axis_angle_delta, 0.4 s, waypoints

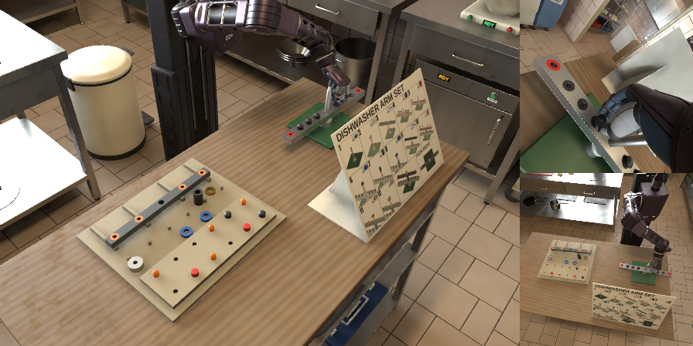R 527 -17 85, 3 -15 -99, 100 -5 4, 11, tips 12 28 104, 20 52 105, 6 51 105, -8 36 47, -18 35 43. Base. Camera 938 -1228 913, -36 64 -68, 86 51 1

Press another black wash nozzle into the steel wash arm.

position: 0.0 0.1 -1.2; rotation: -0.96 0.28 -0.01 2.8; gripper: 0.0; thumb: 0.1 1.4 -0.5; index: -0.1 -0.8 -0.3; middle: 0.0 -0.7 -0.3; ring: 0.0 0.0 0.0; little: 0.0 0.0 0.0
base: 0.0 0.0 0.0
